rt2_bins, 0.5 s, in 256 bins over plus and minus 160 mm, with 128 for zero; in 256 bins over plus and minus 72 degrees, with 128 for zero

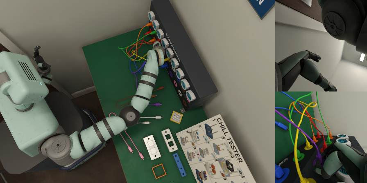R 783 -58 934, 61 -16 -77, 25 97 0, 3, tips 19 28 90, 15 49 92, 5 38 53. L 236 231 1001, 48 -50 72, -5 -83 -55, 81, tips 13 10 103, 18 -89 104, 3 -90 105. Base. Camera 349 -425 1875, 18 25 -95, 81 -58 0

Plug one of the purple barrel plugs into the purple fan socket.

0 124 132 129 128 128 129 242 129 109 139 124 146 140 128 128 128 129 128 128 128 128 128 0 128 128 128 128 128 128 128 128 128 128 128 128
